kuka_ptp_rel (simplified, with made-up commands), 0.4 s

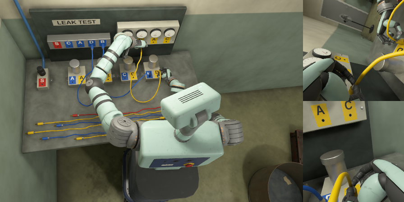R joints 26 18 -41 93 5 -50 123, 534 -6 73, 38 74 -55, 89 -45 0, 0, tips 16 28 90, 16 43 92, 6 37 53. L joints 59 38 -39 71 105 -63 -47, 625 111 206, 44 -13 -89, -10 97 -20, 0, tips 16 -30 90, 16 -45 92, 5 -37 53. Torso joints 336. Base. Camera -237 260 1340, 40 -15 -90, -6 -99 14

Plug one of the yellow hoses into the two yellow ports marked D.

R: PTP_REL {A1 -0.02, A2 -0.59, A3 -0.14, A4 -3.79, A5 -2.03, A6 3.85, A7 -0.25}
L: PTP_REL {A1 0.86, A2 -1.66, A3 0.20, A4 -3.73, A5 0.71, A6 -0.33, A7 -2.33}
SET_base({forward -0.3, left -0.1, turn_left 0.01})
